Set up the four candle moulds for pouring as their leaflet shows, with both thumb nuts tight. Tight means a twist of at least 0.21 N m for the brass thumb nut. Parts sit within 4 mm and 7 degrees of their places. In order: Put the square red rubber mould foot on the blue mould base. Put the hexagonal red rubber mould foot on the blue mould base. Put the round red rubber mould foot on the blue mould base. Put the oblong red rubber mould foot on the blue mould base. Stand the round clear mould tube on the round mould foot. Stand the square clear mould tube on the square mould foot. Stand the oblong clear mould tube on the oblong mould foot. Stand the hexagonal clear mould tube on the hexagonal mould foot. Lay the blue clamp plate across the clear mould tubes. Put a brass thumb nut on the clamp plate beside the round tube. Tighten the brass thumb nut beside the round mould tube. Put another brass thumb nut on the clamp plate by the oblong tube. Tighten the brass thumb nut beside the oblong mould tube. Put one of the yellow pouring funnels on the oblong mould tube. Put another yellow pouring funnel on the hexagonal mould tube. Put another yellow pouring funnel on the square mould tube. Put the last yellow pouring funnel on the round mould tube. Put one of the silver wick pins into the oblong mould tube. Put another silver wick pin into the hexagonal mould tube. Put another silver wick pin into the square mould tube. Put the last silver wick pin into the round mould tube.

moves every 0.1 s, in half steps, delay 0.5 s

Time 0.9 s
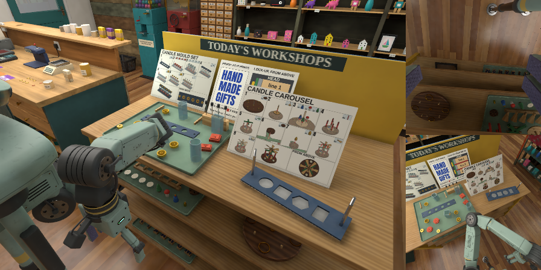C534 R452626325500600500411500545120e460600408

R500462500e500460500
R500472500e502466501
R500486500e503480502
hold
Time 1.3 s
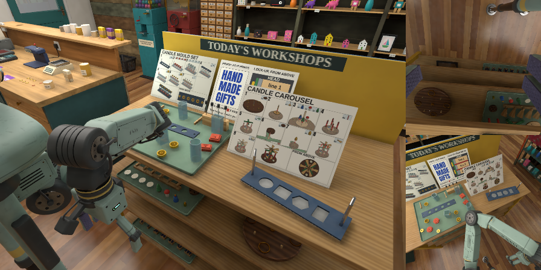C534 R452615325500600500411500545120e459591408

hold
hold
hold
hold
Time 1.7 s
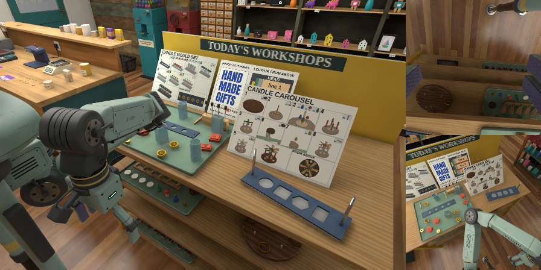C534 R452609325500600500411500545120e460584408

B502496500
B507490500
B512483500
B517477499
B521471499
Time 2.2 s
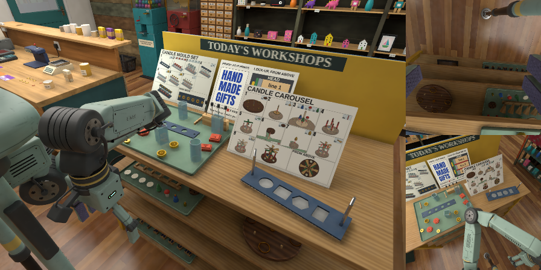C534 R452609325500600500411500545120e460584408

B525466499
B527462500
B528460499
B529458499
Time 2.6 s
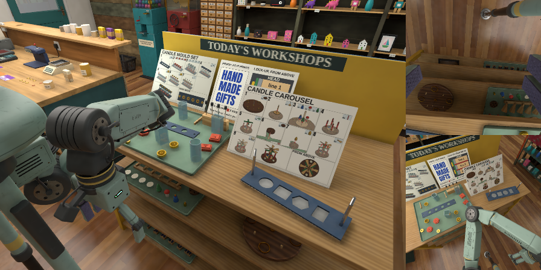C534 R458609326500600500411500545120e467584409

B529459499
B528461499
B526464499
B523468500
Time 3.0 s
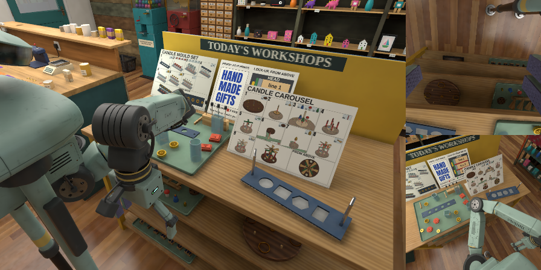C534 R476609329500600500411500545120e486584412

B519472500
B515478500
B511484499
B506492499
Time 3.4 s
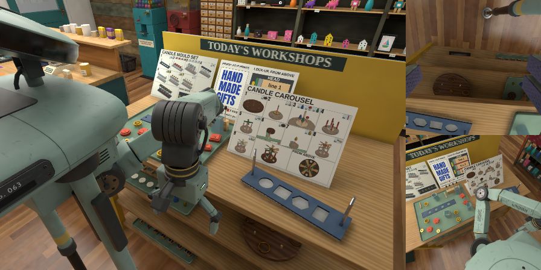C534 R497609332500600500411500545120e507584414

hold
hold
R505498516500500500460e483490523
R516498537500498500460e466484545
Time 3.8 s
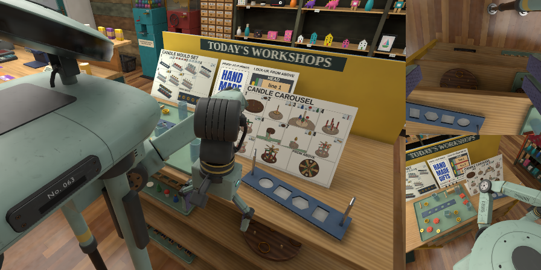C534 R510610333500600500411500545120e519584416

R526498560500496500460e451486564
R532498575500496500460e445496575
R537498589500496500460e435500580
R539498599500496500460e426500580
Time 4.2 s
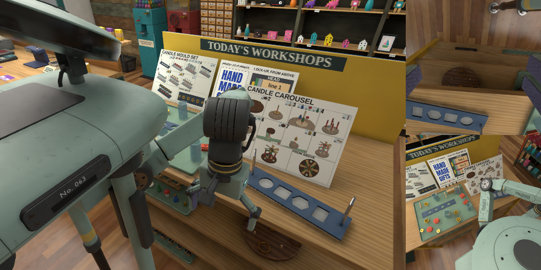C534 R511609334500600500411500545120e518583418

R538496604501496498462e417496575
R537496606501496498500e420502565
R533498605502496501500e419498555
R527500607502496501500e414492548
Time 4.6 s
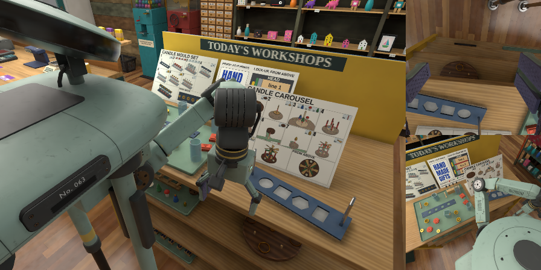C534 R518609350500600500410500543092e507582433

R524500609503494499500e415494542
R520500612501494498500e416496536
R513500608501496498500e422498530
R508502610503496499500e431506526
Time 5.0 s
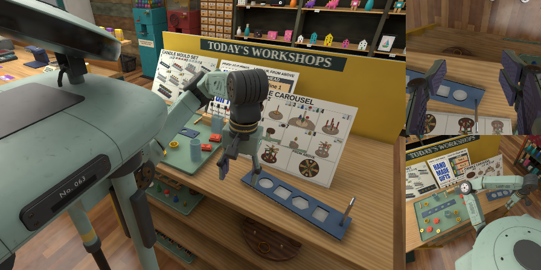C534 R526608372500600499408500540055e489582448

R501502608502494501500e428500519
R496504610502494501500e425498515
R491504611503494499500e419490510
R483506609501496498500e427500507
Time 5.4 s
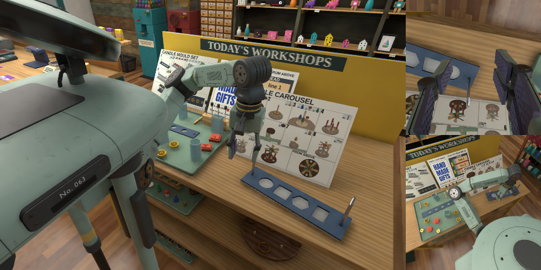C534 R530608393500600499407500537054e471582456

R477506611501496498500e433510509
R473506606500496500500e436500501
R470506607502494501500e435496498
R464506606502494501500e444504498
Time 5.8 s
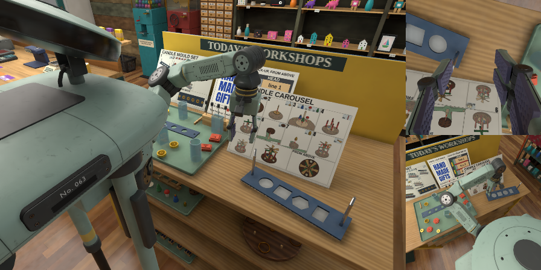C534 R530609416500600499406500534054e456582459

R463508603502496501500e444496494
R460510604503496499500e448496491
R459510598503496499500e458508497
R457520597502496501500
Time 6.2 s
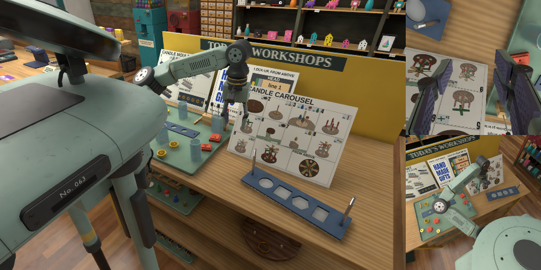C534 R525610440500600499405500531054e441582460

R468548574500496500500
R481578547e466518499
R493592521e470514497
R497592505
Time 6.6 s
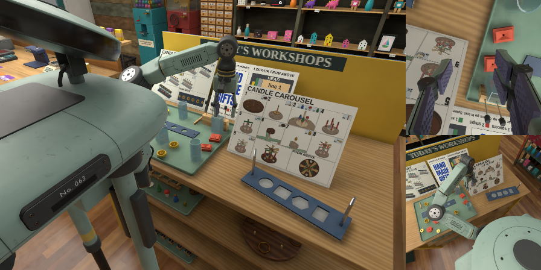C534 R516612462500600500404500527054e431583459

R501580498
R501564498
R501546498
R500530500
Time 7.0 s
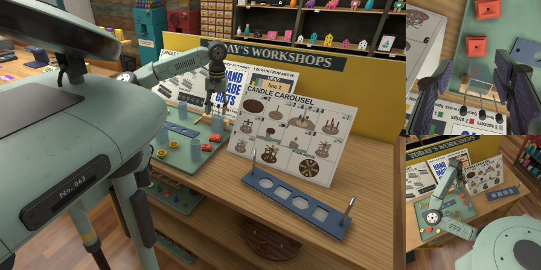C534 R510624476500600499403500525054e424588460

R500514500
hold
R500500500
hold
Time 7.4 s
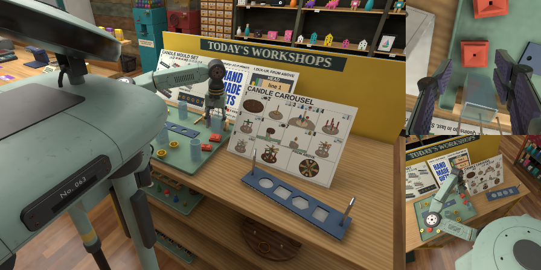C534 R510640476500600500403500525054e422595461

hold
hold
hold
hold
R502500501
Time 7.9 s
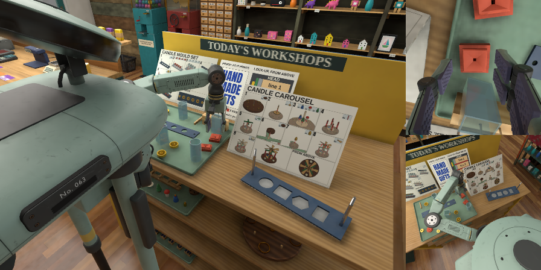C534 R510643476500600500403500525054e422596461

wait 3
R499514506
R499528511502500501500
R499538511
R499540506
R500534504
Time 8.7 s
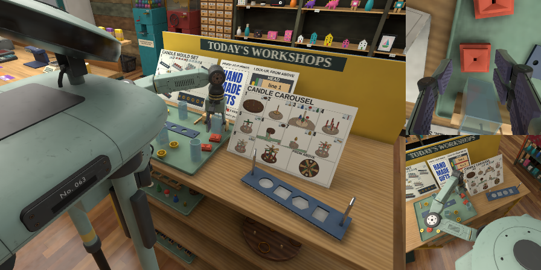C534 R510643476500600500403500525054e422596462

R499526502
R500518500
R500512500
hold
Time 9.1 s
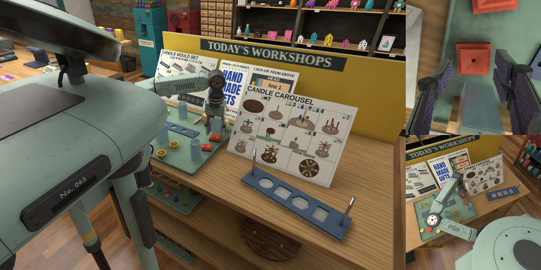C534 R510650478500600500403500525054e422599462

hold
hold
R500500500500500500485
hold
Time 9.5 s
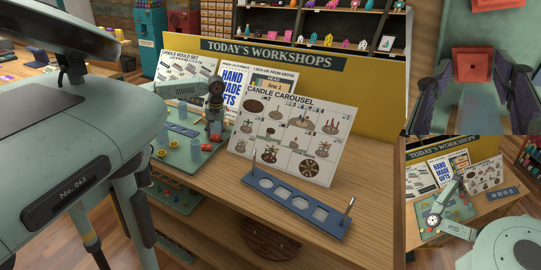C534 R510655478500600501403500525054e422601463

hold
hold
hold
hold
hold
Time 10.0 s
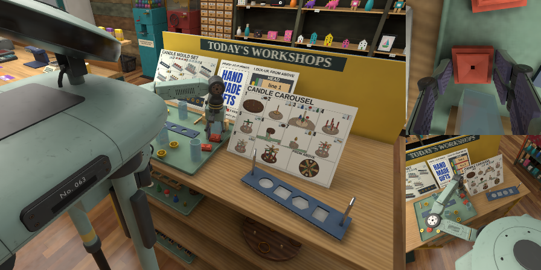C534 R510655479500600501403500525050e422601463

hold
hold
hold
R499482497500498500500
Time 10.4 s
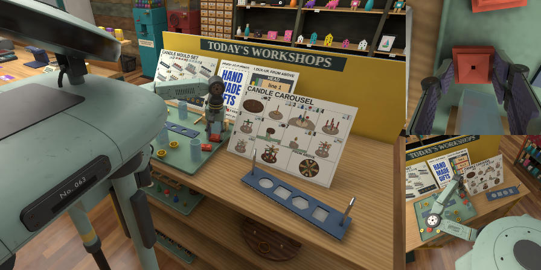C534 R510655479500600501403500525048e422601463

R499460490
R495442472500494500500
R491434451500490500500
R488426431498484499500
R487426420497482501500
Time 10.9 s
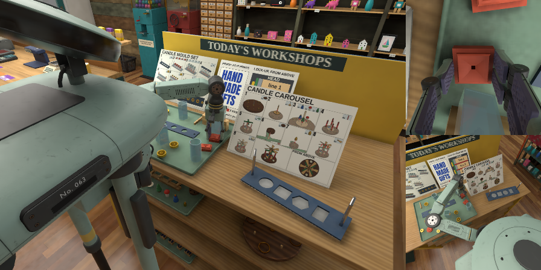C534 R510655478500600500403500525048e421601462

R489426414499480502500
R490432412499480502500
R491448401497476501500
R497468391497474501500
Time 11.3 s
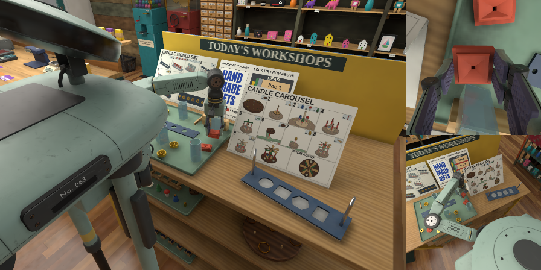C534 R509642471500600501402500520048e419593460

R505486388497472501500e520478497
R516494385498470499500e538484505
R530504389498466499500e564498517
R545510395497464501500e591508526
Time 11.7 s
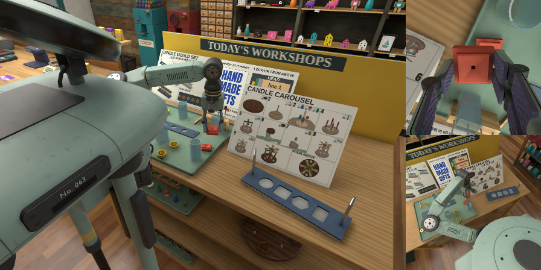C534 R506627453500600501400500505048e418583455

R562516404497466501500e614512525
R576518417498466499500e625506515
R590520429498466499500e631512507
R599524441499468497500e635524500
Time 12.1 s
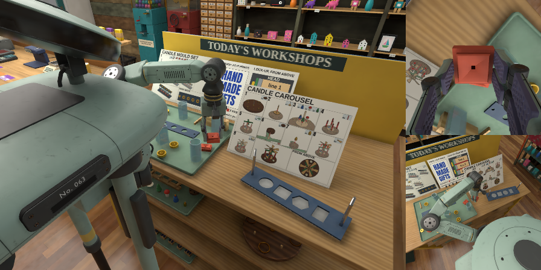C534 R508624429500600501401500483048e425578456

R604530453499470497500e628530491
R605534460499472497500e612516480
R604538469499474497500
R604544473499476497500
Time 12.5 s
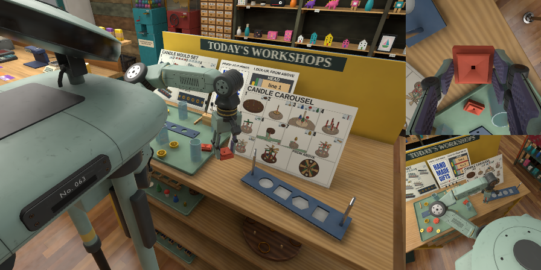C534 R522627410499600501409500459048e451580459

R599546479501478498500
R591544484501480498500
R571542487499484497500
R552542492499488497500
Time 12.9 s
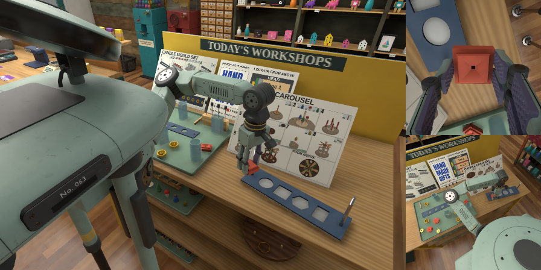C534 R543634401499600500420499441048e475583455

R531536497
R514528499501498498500
hold
R500504500
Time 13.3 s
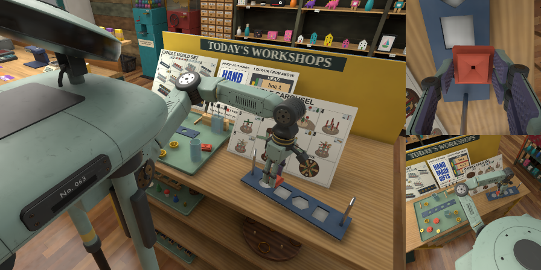C534 R563643396499600500430499429048e491586448

R500500500
hold
hold
R500502500
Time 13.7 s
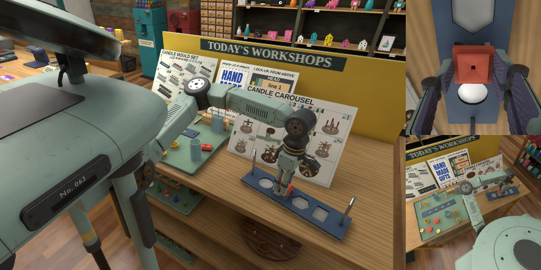C534 R568650395499600500433500426048e495589447

R499506502
R499508502
R500510500
R500512500
R500512500
R500508500
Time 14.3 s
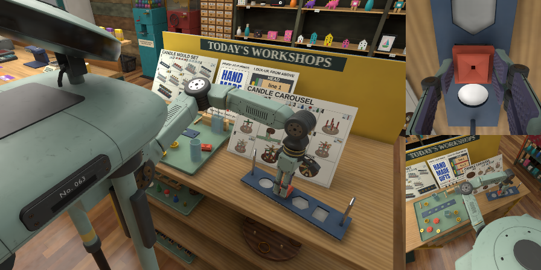C534 R568650395500600500433500426048e495589447

R500506500
R500504500
R500504500
hold
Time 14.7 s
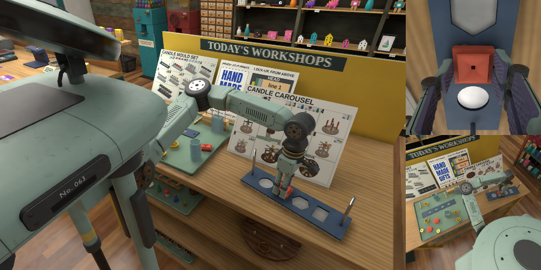C534 R568653395500600500433500426048e495590448

hold
R500500500
hold
hold
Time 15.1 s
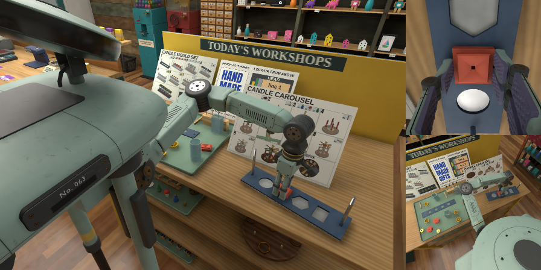C534 R568654396500600500433500426048e495590448

hold
R500500500500500500520
hold
hold
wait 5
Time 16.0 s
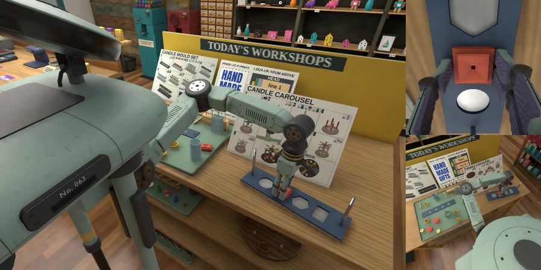C534 R568654396500600500433500426060e495590448

hold
hold
R498498499
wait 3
R499484502498500499500
R496466507
R482452520500498500500
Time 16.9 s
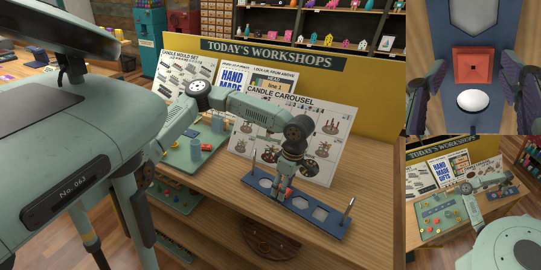C534 R568653395500600500433500426068e495590448

R465442533
R448440549500498500500
R436444558500498500500
R429450566
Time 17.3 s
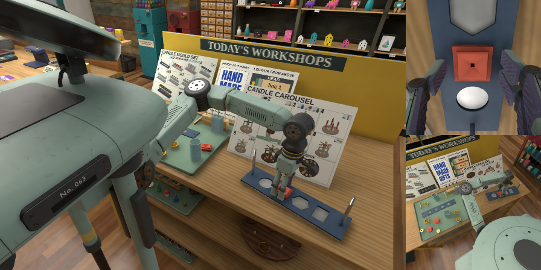C534 R568650396500600500433500426068e493589448

R427456569499498502500
R425464568499496502500
R423474569
R420478570501498503500
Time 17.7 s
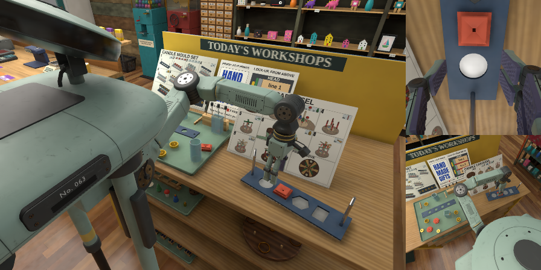C534 R558638405501600500434500425068e481583453

R419480572501496503500
R418480569
R416482568
R415482567499498502500
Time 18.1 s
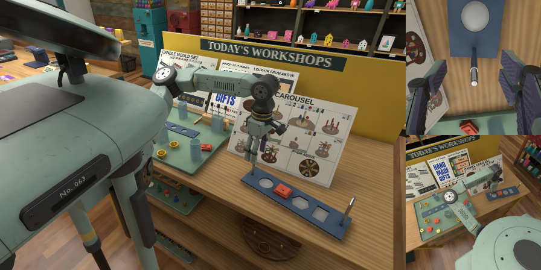C534 R542630420501600499435500424068e460582459

R416486565499496502500
R411488565502496501500
R410492562502496501500e405506477
R411496561e407496466
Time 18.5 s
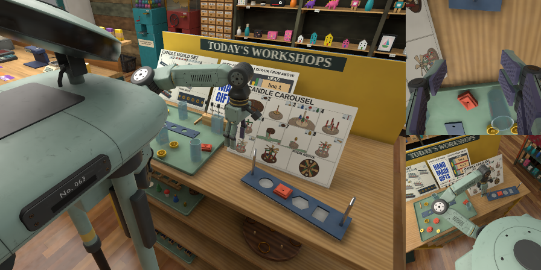C534 R524626435501600500437500423068e439584461

R409498561499498502500e409500463
R409502557499496502500e413494454
R407504556e417496452
R406504553502498501500e425508454
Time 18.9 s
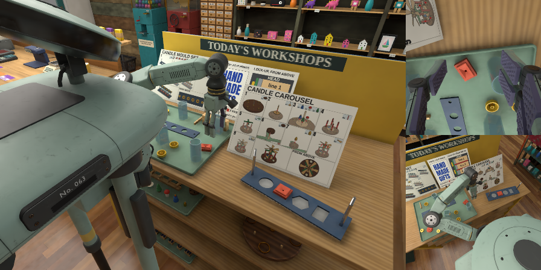C534 R503623450501600500439500421068e419588458

R406506553502498501500e429498447
R405508552501496503500e434498445
R404508549e442508452
R402510548500496500500e444500444
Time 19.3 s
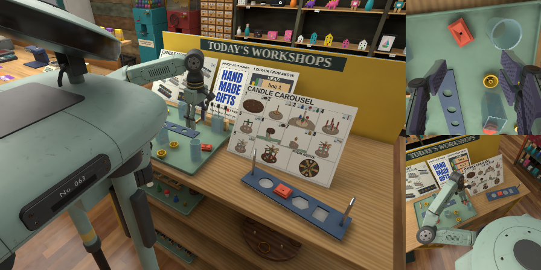C534 R486623460501600499440500420068e400587449

R403512547e451498445
R401512546502496501500e459508454
R402516544e465504455
R409528541e470498456
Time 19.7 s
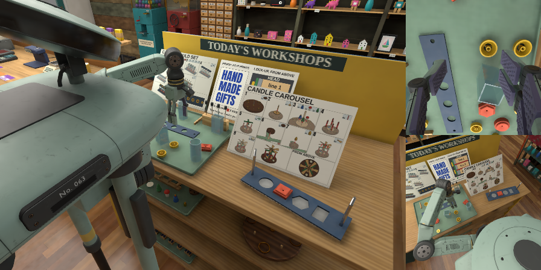C534 R466624471500600499442500419068e385589438

R412540538502496501500e472510464
R421552534
R431558530
R449556522499498502500
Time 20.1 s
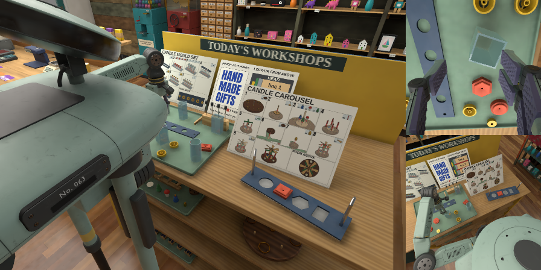C534 R445627481501600500444500417068e376590427

R466548516
R481538510
R491526504
R498514499
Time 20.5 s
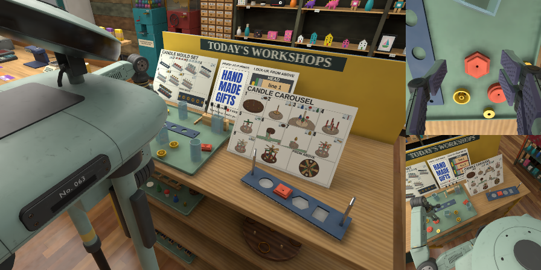C534 R426639489501600500445500416068e370595421

hold
hold
hold
R499514502
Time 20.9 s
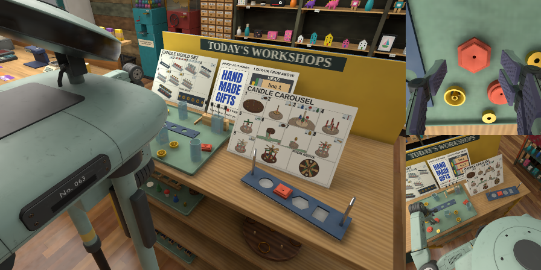C534 R422646491500600499446499416068e368599420

R499530502503500499500
R500534500
R501528498
R500520500
R500510500
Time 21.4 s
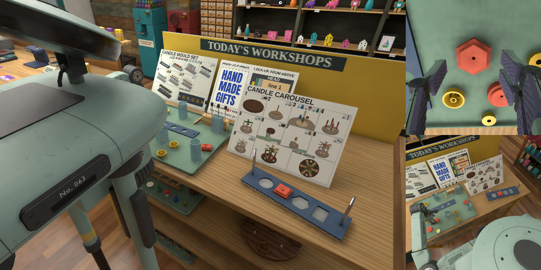C534 R422648491500600500446500416068e368600420

R500504500
hold
hold
R500500500500500500473
